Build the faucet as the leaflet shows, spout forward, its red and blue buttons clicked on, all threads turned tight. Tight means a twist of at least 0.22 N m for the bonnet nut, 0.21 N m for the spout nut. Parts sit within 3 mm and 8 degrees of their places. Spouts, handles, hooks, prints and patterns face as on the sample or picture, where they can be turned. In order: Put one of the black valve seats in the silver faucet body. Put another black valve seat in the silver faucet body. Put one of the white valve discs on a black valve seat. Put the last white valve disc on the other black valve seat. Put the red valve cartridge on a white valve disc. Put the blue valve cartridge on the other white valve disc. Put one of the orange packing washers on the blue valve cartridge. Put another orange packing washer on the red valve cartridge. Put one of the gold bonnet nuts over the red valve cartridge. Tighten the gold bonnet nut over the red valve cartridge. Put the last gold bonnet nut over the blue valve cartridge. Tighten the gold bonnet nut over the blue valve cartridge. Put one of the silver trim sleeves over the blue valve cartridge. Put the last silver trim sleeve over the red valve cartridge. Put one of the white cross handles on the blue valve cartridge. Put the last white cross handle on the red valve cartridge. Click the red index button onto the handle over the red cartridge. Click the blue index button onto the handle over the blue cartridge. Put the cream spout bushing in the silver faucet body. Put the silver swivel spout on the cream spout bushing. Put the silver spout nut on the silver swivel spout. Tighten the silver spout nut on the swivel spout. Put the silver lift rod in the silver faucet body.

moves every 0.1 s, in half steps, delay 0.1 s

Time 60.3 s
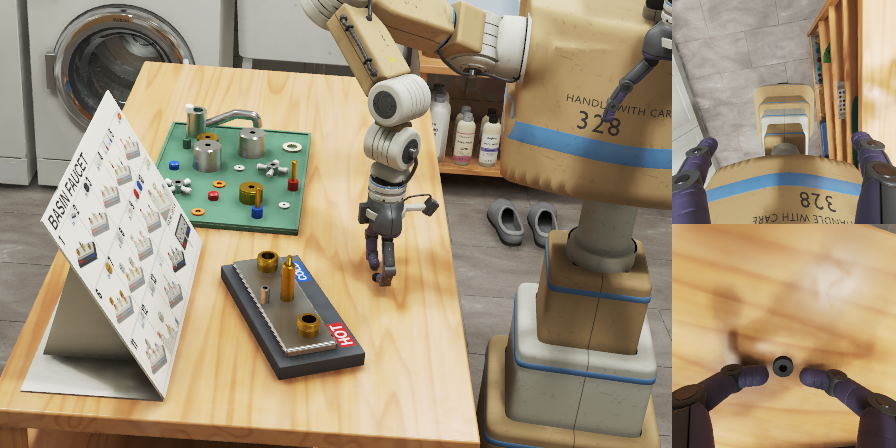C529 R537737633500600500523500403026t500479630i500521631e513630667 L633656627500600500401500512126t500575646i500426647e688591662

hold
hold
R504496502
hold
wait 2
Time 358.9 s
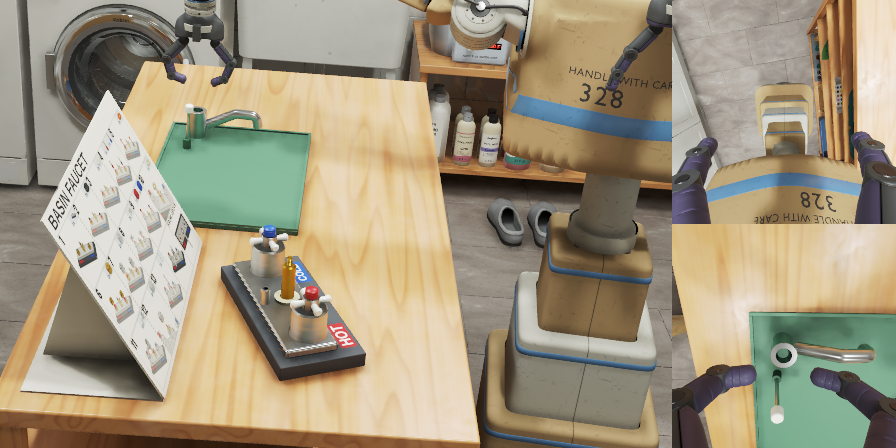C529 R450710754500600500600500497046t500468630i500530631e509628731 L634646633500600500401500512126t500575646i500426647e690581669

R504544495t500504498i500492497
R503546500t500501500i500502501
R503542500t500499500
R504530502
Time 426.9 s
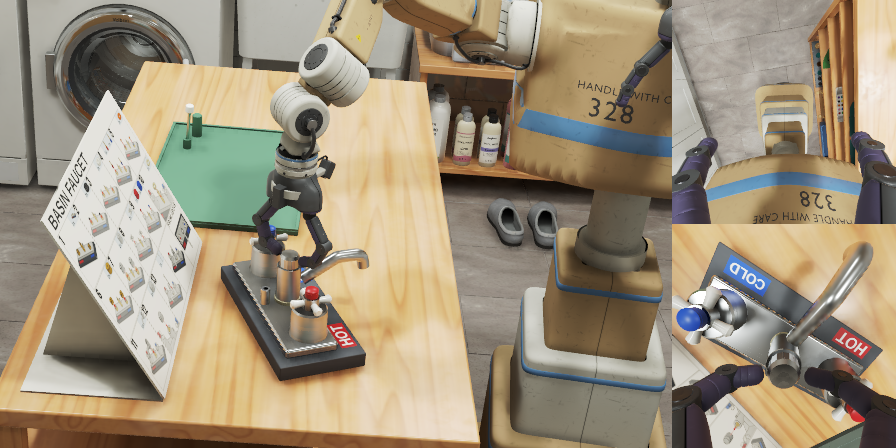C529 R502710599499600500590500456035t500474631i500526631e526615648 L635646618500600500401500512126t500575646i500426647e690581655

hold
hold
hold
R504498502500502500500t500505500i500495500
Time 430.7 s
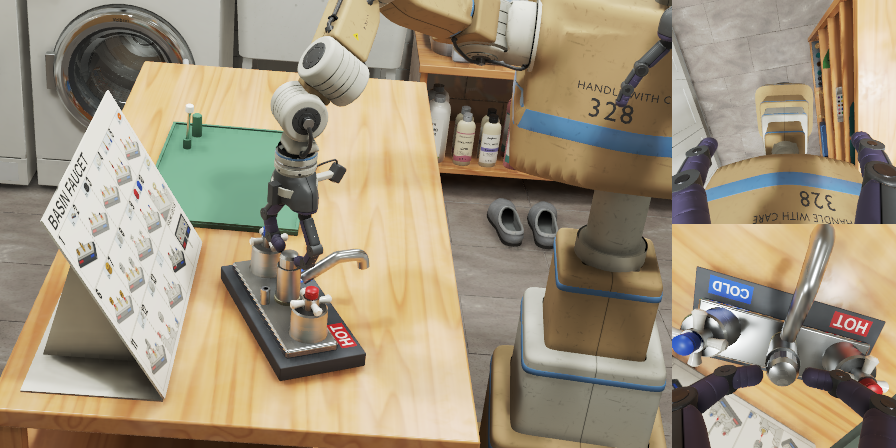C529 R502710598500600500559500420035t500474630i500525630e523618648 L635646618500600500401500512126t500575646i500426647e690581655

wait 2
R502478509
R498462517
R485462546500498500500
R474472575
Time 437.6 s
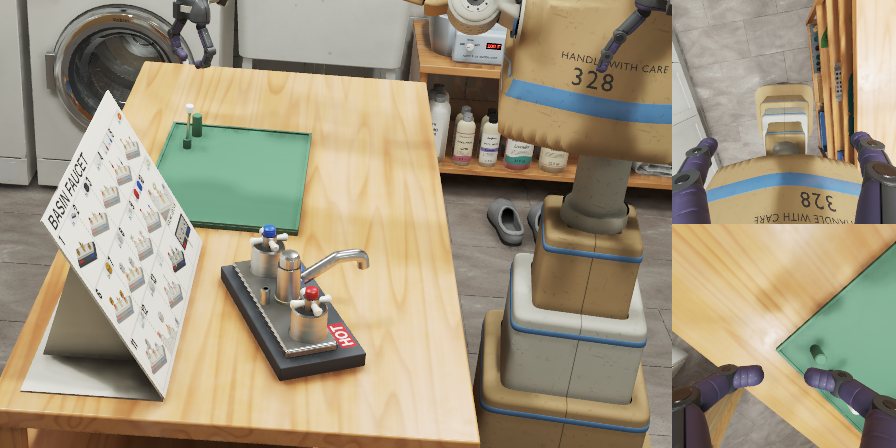C529 R443699763500600500568501427034t500474630i500525630e505632741 L634646651500600500401500512126t500575646i500426647e690581688

R493442425
R494442422
R494442422
R493446425
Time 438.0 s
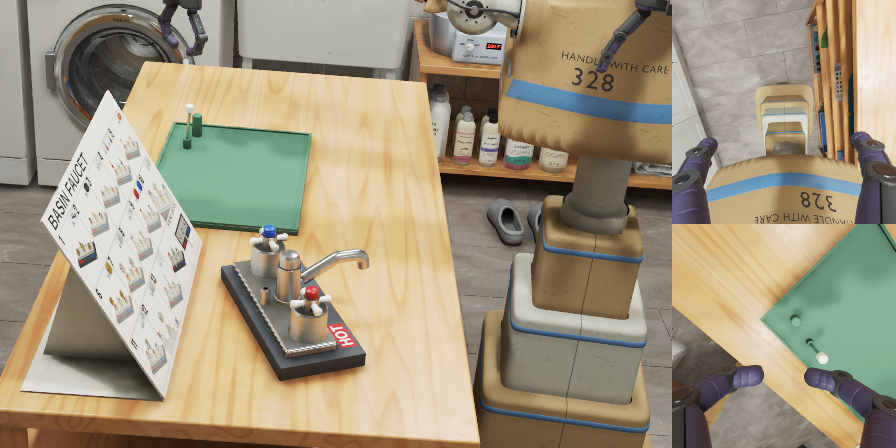C529 R441688746500600501568501427034t500474630i500525630e505625731 L634646651500600500401500512126t500575646i500426647e690581688

R494454429
R495464444
R498474461
R501484482
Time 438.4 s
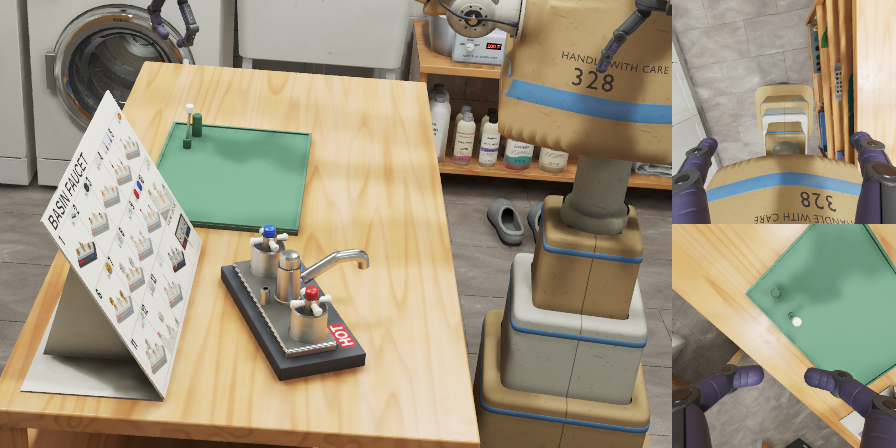C529 R439680733500600501568500427034t500474630i500525630e505624724 L634646651500600500401500512126t500575646i500426647e690581688

hold
hold
hold
hold
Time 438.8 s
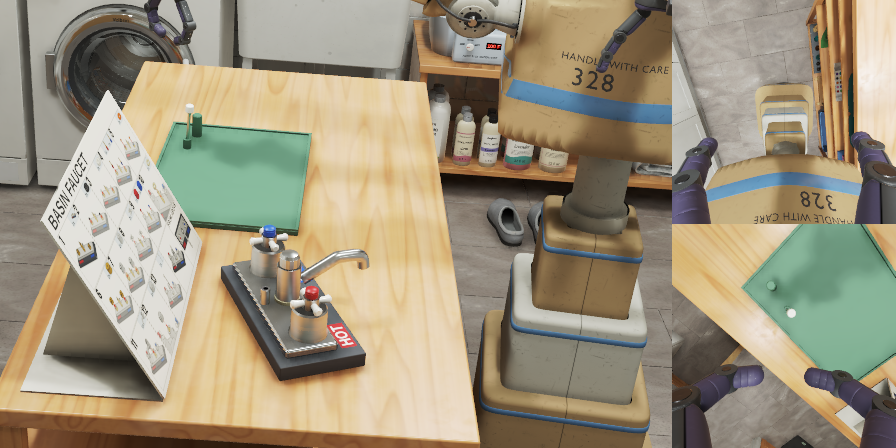C529 R439680732500600500568500427034t500474630i500525630e505624724 L634646651500600500401500512126t500575646i500426647e690581688

hold
R505498504
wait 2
R505496504
hold
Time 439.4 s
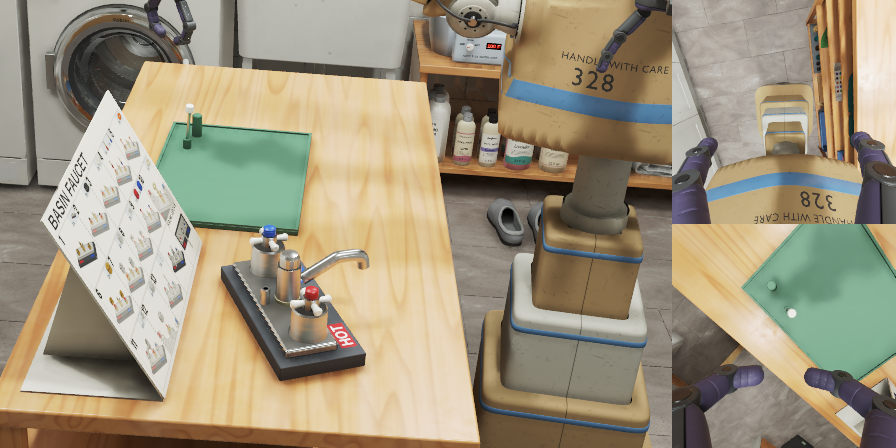C529 R439680733500600500568500427034t500474630i500525630e505624724 L634646651500600500401500512126t500575646i500426647e690581688

R508504507t500502500i500498500
R514516515500498500500t500507497i500489496
R519530526500496500500t500502499i500496499
R526544538500494500500t500508497i500487495
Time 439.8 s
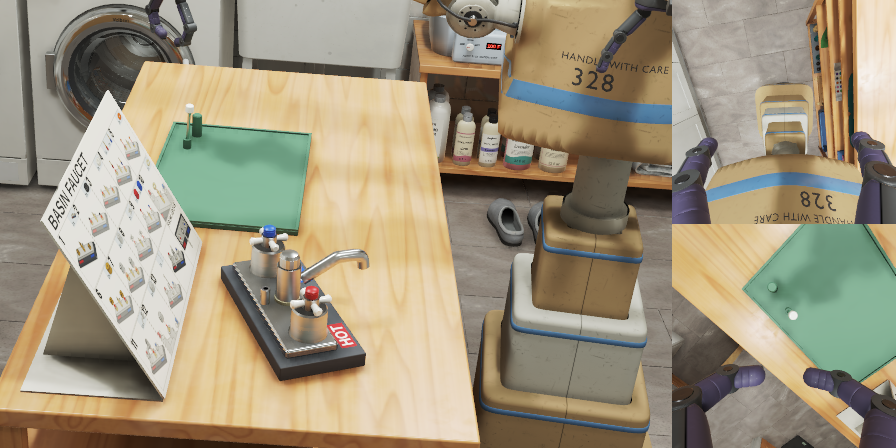C529 R440684736500600499569500428023t500479628i500519628e505622726 L634646651500600500401500512126t500575646i500426647e690581688

R532554546500494500500t500500501i500498501
R536564551501492502500t500506498i500489496
R533564547501492502500t500497503i500507504
R531560544502494499500t500497502
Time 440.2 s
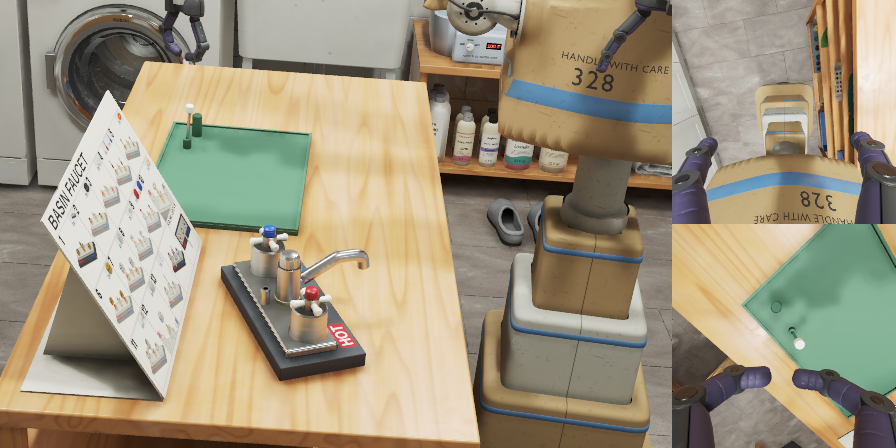C529 R447697746499600499573500432013t500483628i500512627e508620737 L634646651500600500401500512126t500575646i500426647e690581688

R525552536502494499500
R519540526i500504501
R513522518501498502500
R509508508
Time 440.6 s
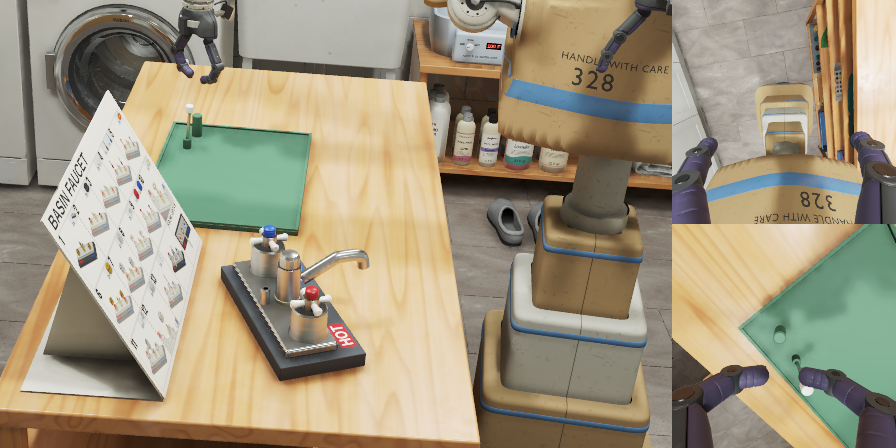C529 R450707751500600499575500434026t500479630i500521631e509622744 L634646651500600500401500512126t500575646i500426647e690581688

hold
hold
hold
hold
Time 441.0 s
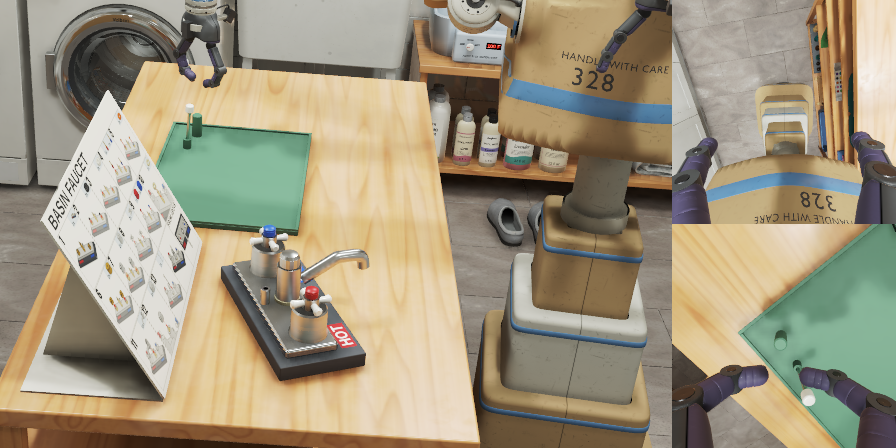C529 R450707752500600500575500434026t500478630i500521630e509622745 L634646651500600500401500512126t500575646i500426647e690581688

hold
R501496502
hold
hold
hold
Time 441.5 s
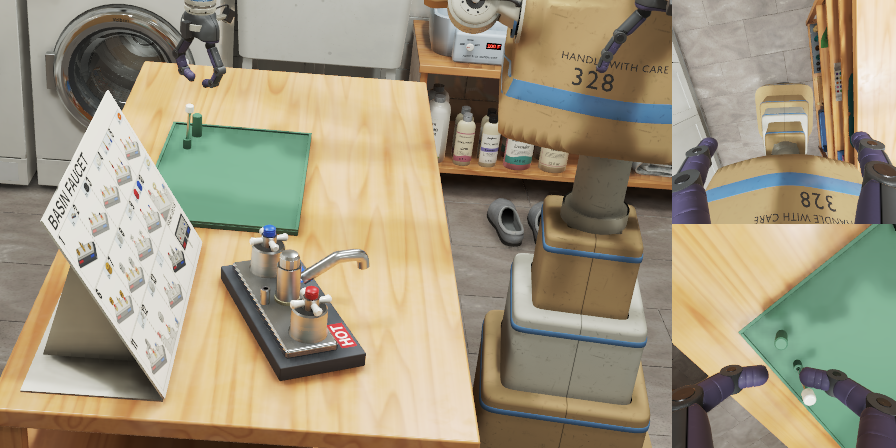C529 R450707751500600500575500434026t500478630i500521630e508623744 L634646651500600500401500512126t500575646i500426647e690581688

R500478497
R494458492
R489436486
R486422481
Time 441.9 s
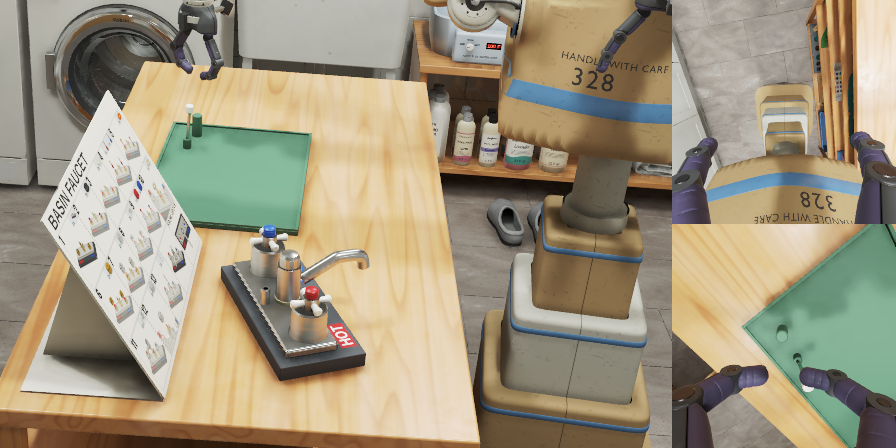C529 R448697749499600500575500434026t500478630i500521630e508620740 L634646651500600500401500512126t500575646i500426647e690581688

R484412479
R483414478
R490432483
R494450489
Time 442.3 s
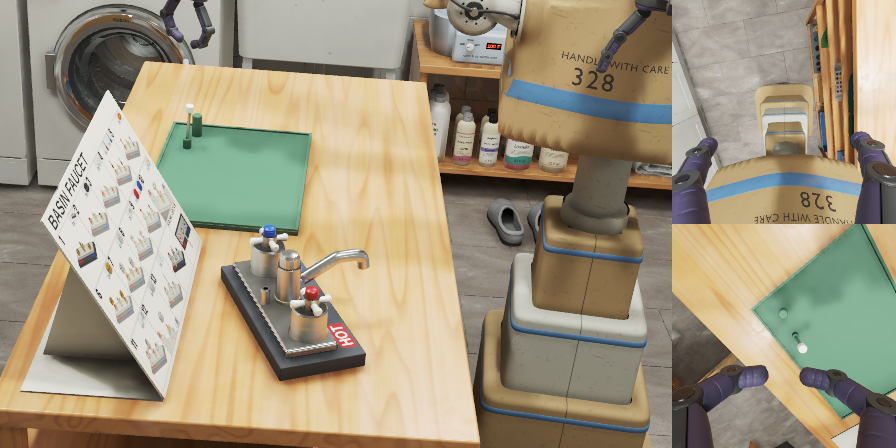C529 R444681745500600500575500434026t500478630i500521630e508618731 L634646651500600500401500512126t500575646i500426647e690581688

R498472497
hold
R504498502
hold
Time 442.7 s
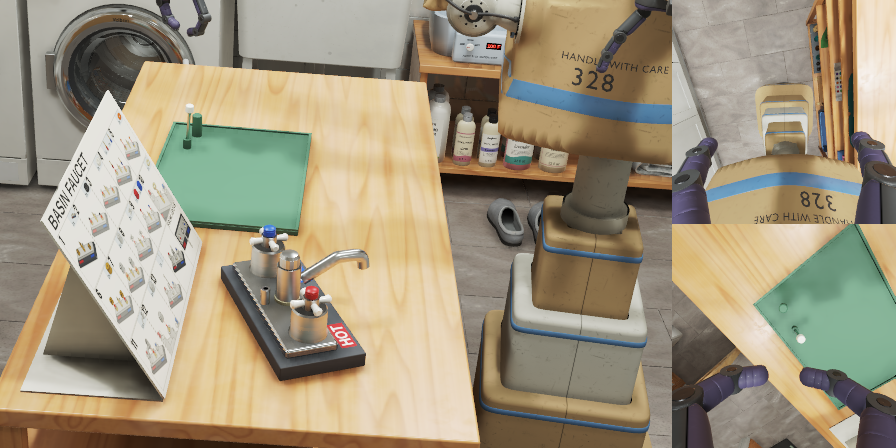C529 R443680744500600500575500434026t500478630i500521630e507619730 L634646651500600500401500512126t500575646i500426647e690581688

R506500501
R510514507500498500500
R514532515500496500500
R520556523500494500500
R523574527500492500500
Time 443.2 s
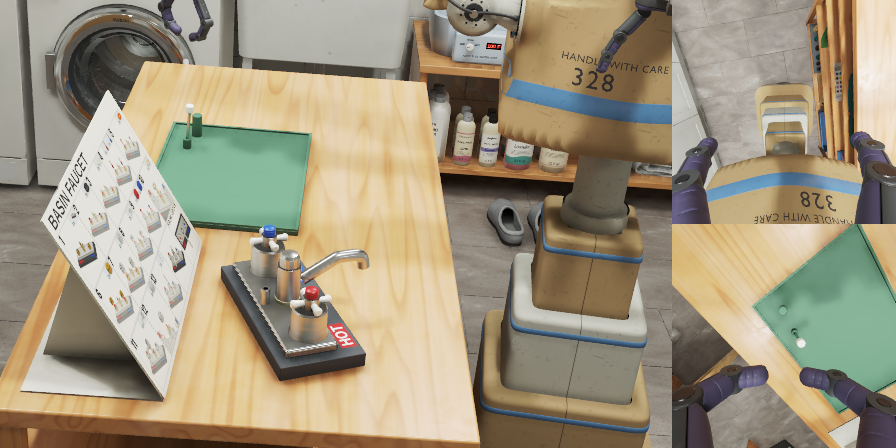C529 R445687747500600500577500436026t500478630i500521630e508618734 L634646651500600500401500512126t500575646i500426647e690581688

R526582528500490500500
R525578526500490500500
R521566522501492502500
R516544515501494502500
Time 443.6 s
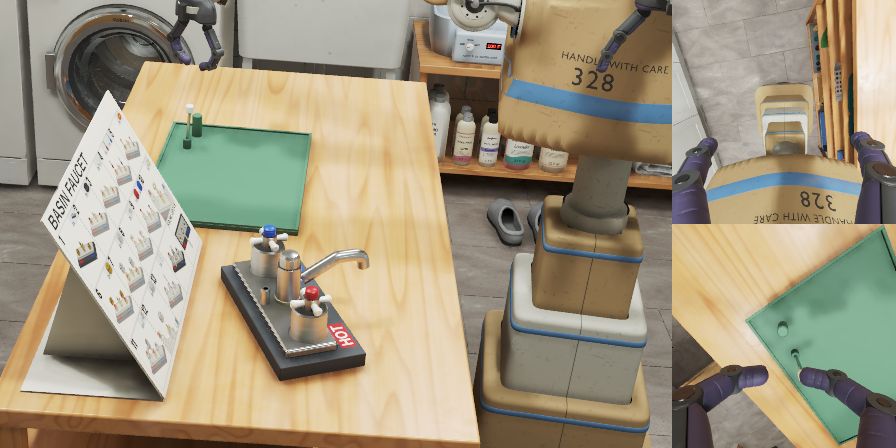C529 R450704752500600499581500441026t500478630i500521630e509621744 L634646651500600500401500512126t500575646i500426647e690581688

R509520508
hold
hold
hold
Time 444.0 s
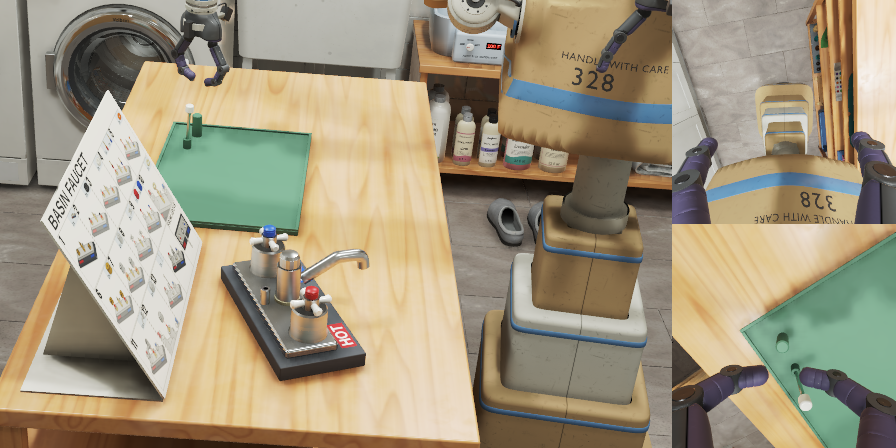C529 R450707753500600500582500443026t500478630i500521630e509622745 L634646651500600500401500512126t500575646i500426647e690581688

R502494486500498500500
R500492467500494500500
R497494450500490500500
R494496439500488500500
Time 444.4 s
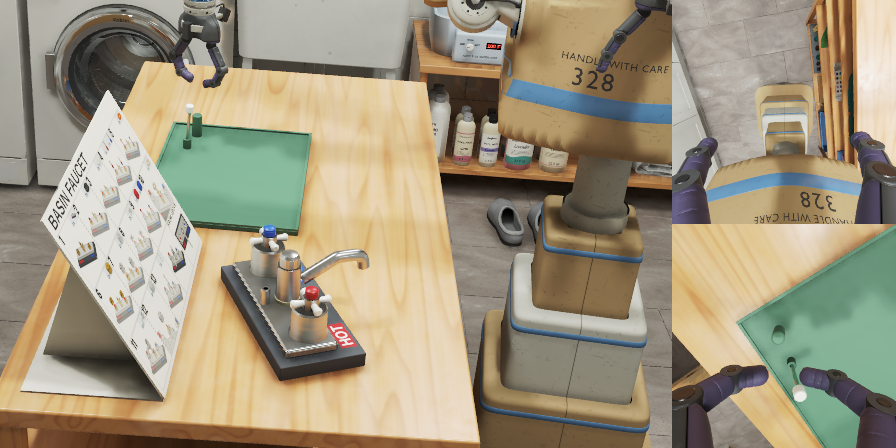C529 R449707745500600500585500447026t500478630i500521630e508621742 L634646651500600500401500512126t500575646i500426647e690581688

R495500444500490500500
R497500460500492500500
R499500478
hold
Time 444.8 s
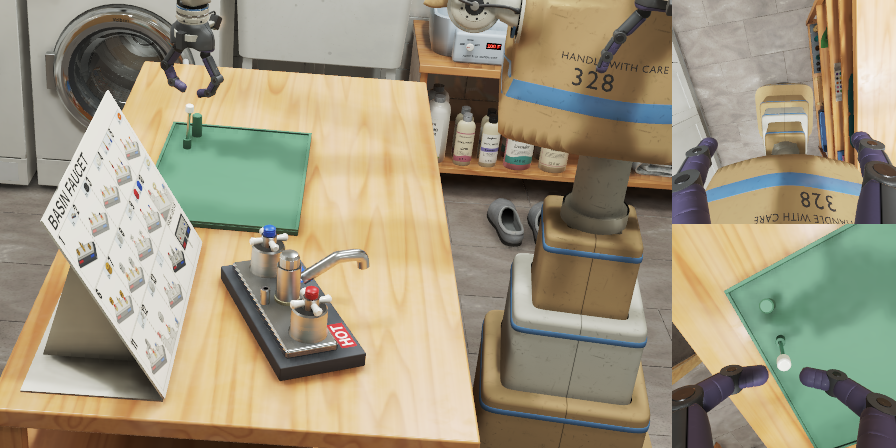C529 R448707737500600501587500451026t500478630i500521630e507622736 L634646651500600500401500512126t500575646i500426647e690581688

R504496502
hold
R504498502
R504506502
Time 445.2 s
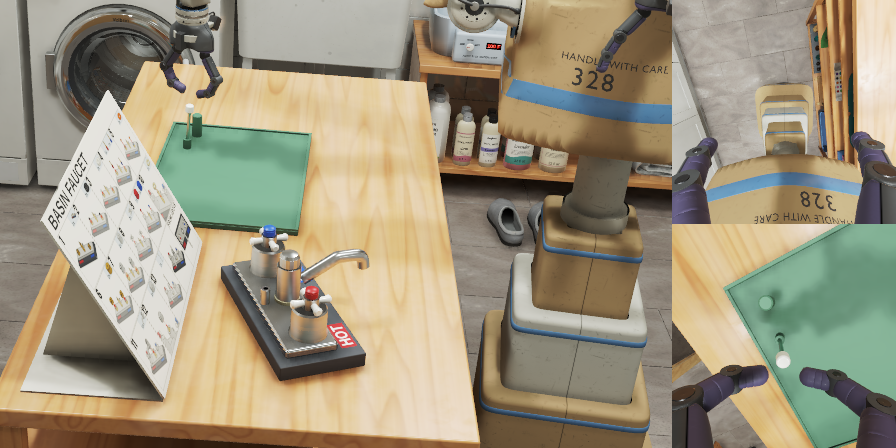C529 R448707737500600500587500451026t500478630i500521630e507622736 L634646651500600500401500512126t500575646i500426647e690581688

R504514502
R503520500
R503522500
R504518502
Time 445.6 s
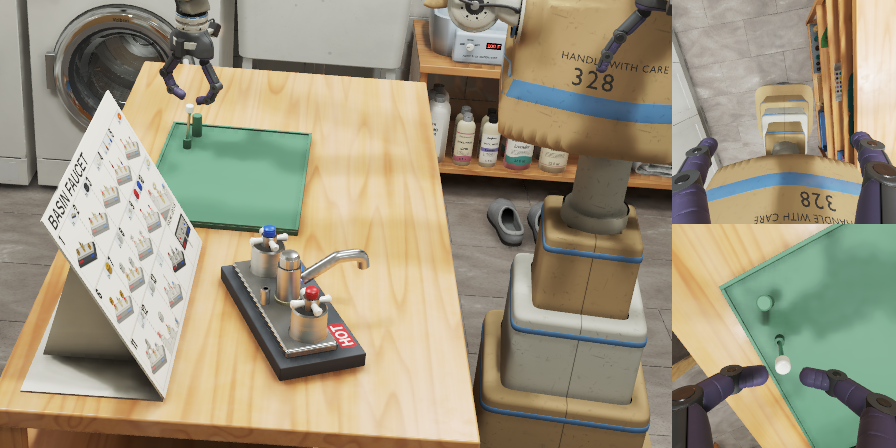C529 R448712737500600500587500451026t500478630i500521630e506625737 L634646651500600500401500512126t500575646i500426647e690581688

R504512502
R504506502
hold
hold
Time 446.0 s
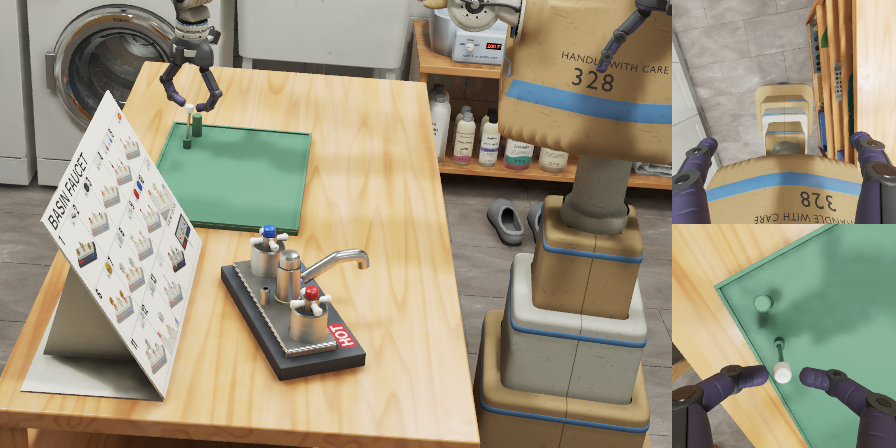C529 R448714737500600500587500451026t500478630i500521630e506626737 L634646651500600500401500512126t500575646i500426647e690581688

hold
Rt500507500i500495500
hold
Ri500495500
Ri500495500
Rt500497500i500495500
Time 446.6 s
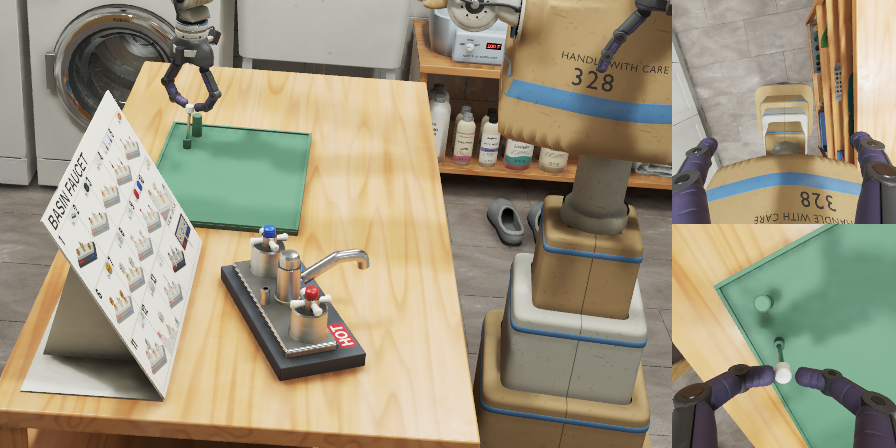C529 R448714737500600500587500451014t500485630i500516630e506626737 L634646651500600500401500512126t500575646i500426647e690581688

Ri500495500
Ri500495500
Ri500495500
Ri500498500
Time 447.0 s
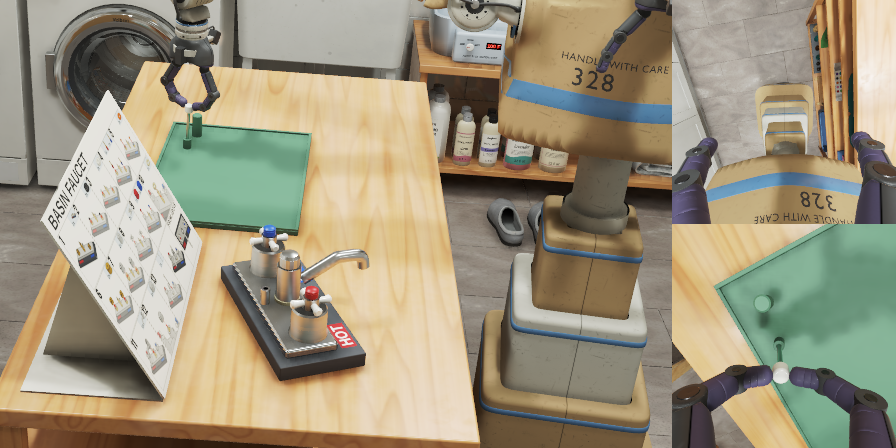C529 R448714737500600500587500451012t500481630i500510631e506626737 L634646651500600500401500512126t500575646i500426647e690581688

Rt500505499i500497498
Rt500508496i500493495
Rt500510495i500489493
Rt500508496
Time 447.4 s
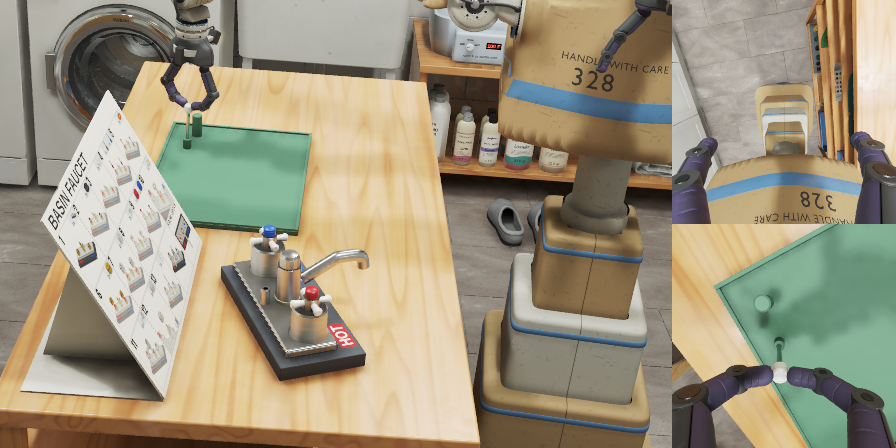C529 R448714737500600500587500451009t500484630i500510631e506626737 L634646651500600500401500512126t500575646i500426647e690581688

Rt500509496i500488493
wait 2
R504476502
R506454498498498501500
R516440478498488501500
R525440456500476500500
